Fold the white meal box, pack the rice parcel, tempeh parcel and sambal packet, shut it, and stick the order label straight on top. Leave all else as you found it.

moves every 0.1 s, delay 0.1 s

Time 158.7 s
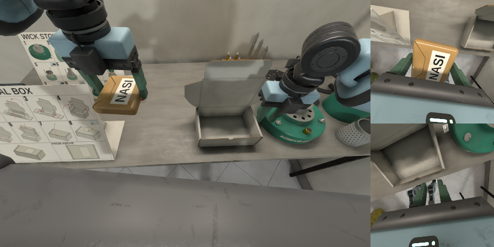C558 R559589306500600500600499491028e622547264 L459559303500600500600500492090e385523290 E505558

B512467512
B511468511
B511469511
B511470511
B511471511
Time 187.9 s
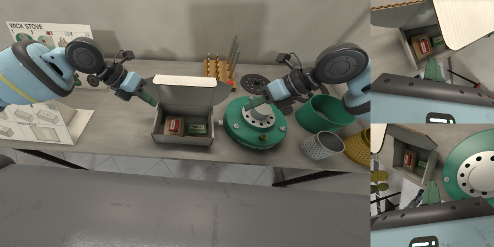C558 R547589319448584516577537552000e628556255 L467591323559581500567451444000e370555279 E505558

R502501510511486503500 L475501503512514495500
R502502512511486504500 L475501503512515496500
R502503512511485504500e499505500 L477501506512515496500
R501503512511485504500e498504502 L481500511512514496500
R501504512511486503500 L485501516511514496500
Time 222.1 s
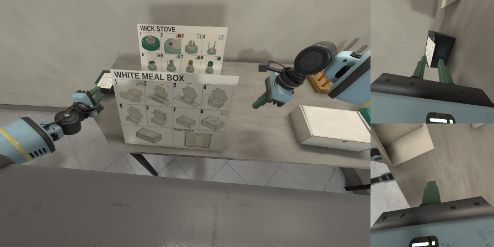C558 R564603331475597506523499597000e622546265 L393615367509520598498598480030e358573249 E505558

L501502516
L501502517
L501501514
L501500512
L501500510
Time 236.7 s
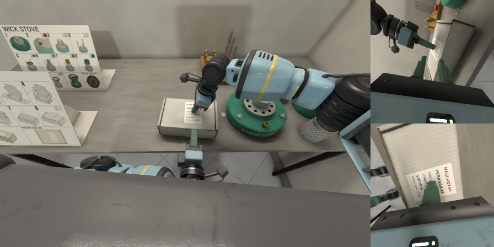C558 R504616335474597502508500600000e582553292 L503607303508521597499598479030e426611270 E505558

R498494483
R498498475
R499505479
R499508489
R499508497
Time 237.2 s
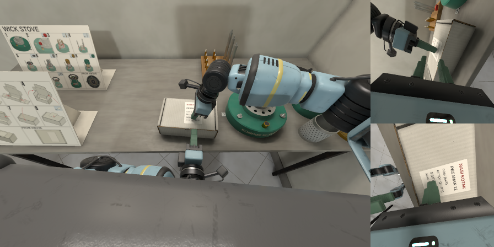C558 R503616326474597502508500600000e586553290 L503607303508521597499598479030e426611270 E505558

R501503500e499498501
R504492502
R510478504499500500540
R519467507500500500540
R528465507500500500540
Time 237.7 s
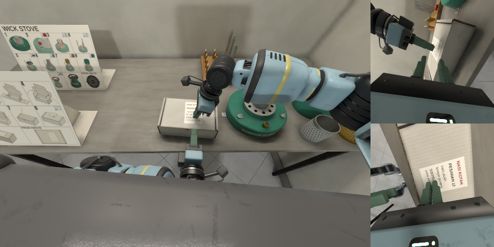C558 R506610326474597502508500600011e588550290 L503606303508521597499598479030e426611270 E505558

R537471508500500500540
R542477508500500500527e528487486
R543481508e527488485
R541482508e524490485
R535485506
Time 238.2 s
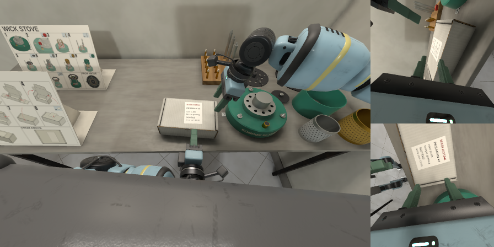C558 R526596331474597502508500600060e601543283 L503606303508521597499598479030e426611270 E505558

R526488505
R514494503
R504499501
hold
hold
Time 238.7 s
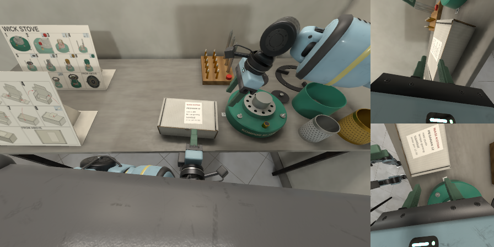C558 R536592332475597502508500600060e607541279 L503607303508521597499598479030e426611270 E505558

R500500500
hold
hold
hold
hold
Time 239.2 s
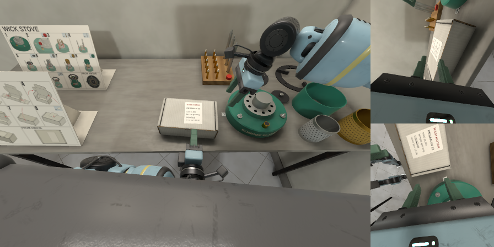C558 R536592332475597502508500600060e607541279 L503607303508521597499598479030e426611270 E505558

hold
hold
hold
hold
hold
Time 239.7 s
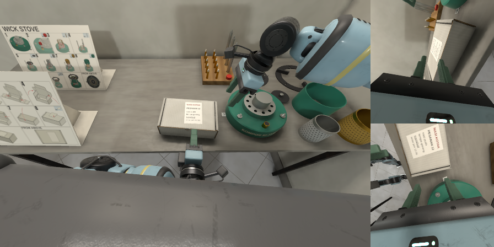C558 R536592332475597502508500600060e607541279 L503607303508521597499598479030e426611270 E505558

done
